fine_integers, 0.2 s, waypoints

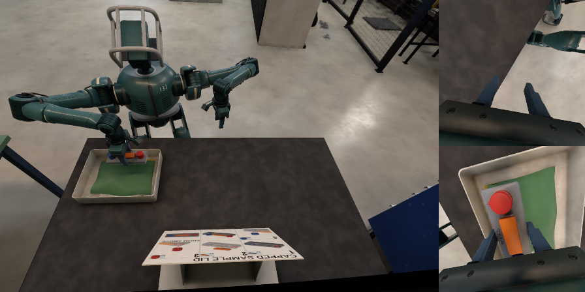R 389 -161 114, -1 0 -100, 96 -28 -1, 56. L 309 288 121, 0 -1 -100, -100 0 0, 50. Base. Camera 979 8 863, -56 25 -79, 33 94 6
38865,-16113,11364,-25123,-18846,130,5562,30921,28839,12120,22234,-22157,104,5036,0,0,0

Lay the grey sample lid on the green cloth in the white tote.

40720,-19398,9694,-25252,-18772,169,4579,30924,28851,12155,22237,-22162,100,5036,-2,1,0
